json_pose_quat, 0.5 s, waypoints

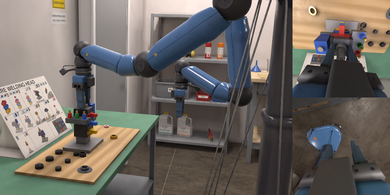R 292 -325 970, 0 0 -100, 0 -100 0, 53. L 654 1 1059, 0 0 -100, 12 99 0, 36. Base. Camera 71 1314 1395, 23 -95 -21, -97 -24 3
{"right": {"position": [0.292, -0.325, 0.970], "rotation": [0.002, -1.000, 0.001, -0.001], "gripper": 0.053}, "left": {"position": [0.654, 0.001, 1.059], "rotation": [0.001, -0.061, -0.998, 0.000], "gripper": 0.036}, "base": [0.000, 0.000, 0.000]}

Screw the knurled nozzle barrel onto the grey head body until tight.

{"right": {"position": [0.293, -0.325, 0.970]}, "left": {"position": [0.655, 0.001, 1.059], "rotation": [0.002, 0.040, -0.999, 0.000], "gripper": 0.043}}
